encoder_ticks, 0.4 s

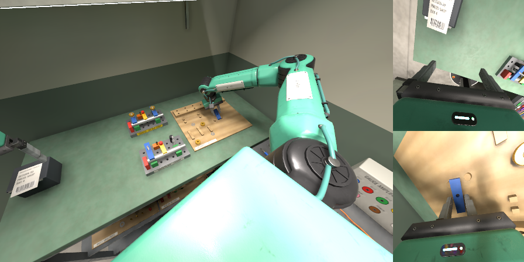R joints 100 67 -122 92 -100 84 55, 530 -565 894, -18 -33 -93, 44 81 -38, 30. L joints 98 48 -87 105 -83 97 -123, 566 237 1093, 0 0 -100, 0 -100 0, 110. Torso joints 655. Base. Head -40 48. Camera 116 -51 1443, 51 -43 -75, -64 -77 0
3186,2809,655,3095,905,3007,2679,30,3160,2599,1061,3245,1107,3155,653,110,655,0,0,2048,1595,2597

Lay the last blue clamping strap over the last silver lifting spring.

3186,2809,655,3094,906,3007,2679,0,3160,2599,1061,3245,1107,3155,653,110,655,0,0,2048,1595,2597
